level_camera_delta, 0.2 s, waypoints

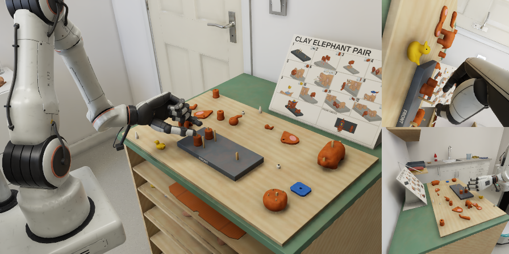R -61 627 1032, 90 29 -33, 34 1 94, 19, tips 22 38 176, 21 95 178, 9 62 101, -14 57 89, -30 55 81. Base. Camera 730, -6 52 85, 99 11 0

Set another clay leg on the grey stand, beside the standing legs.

R500491500500500500499t500500500i500499499m500500503r500499503l500500501
